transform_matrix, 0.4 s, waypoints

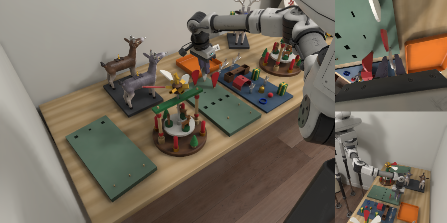R 866 -67 80, 2 -21 -98, 96 27 -3, 20. Base. Camera 43 370 679, 71 -22 -67, -33 -94 -4
matrix: -0.270 0.962 0.025 0.866 0.940 0.269 -0.207 -0.067 -0.206 -0.033 -0.978 0.080; gripper: 0.020
base: 0.000 0.000 0.000

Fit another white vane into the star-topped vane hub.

matrix: -0.270 0.962 0.026 0.866 0.940 0.269 -0.207 -0.067 -0.206 -0.031 -0.978 0.073
